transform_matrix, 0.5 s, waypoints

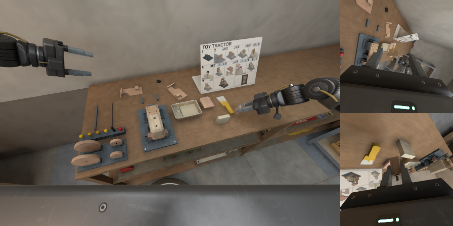R 519 -372 888, 22 67 -71, -89 44 14, 22. L 557 317 1122, 43 -75 -51, 25 -44 86, 71. Base. Head 0 55. Camera 122 -1 1411, 57 0 -82, 0 -100 0
right matrix: -0.405 -0.887 0.222 0.519 -0.601 0.441 0.667 -0.372 -0.689 0.137 -0.712 0.888; gripper: 0.022
left matrix: 0.866 0.249 0.433 0.557 0.499 -0.440 -0.747 0.317 0.004 0.863 -0.505 1.122; gripper: 0.071
base: 0.000 0.000 0.000
head: -0.002 0.959

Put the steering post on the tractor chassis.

right matrix: -0.120 -0.990 -0.077 0.546 -0.389 -0.025 0.921 -0.288 -0.913 0.140 -0.382 0.922; gripper: 0.011
left matrix: 0.866 0.250 0.432 0.558 0.499 -0.440 -0.747 0.318 0.004 0.863 -0.506 1.122
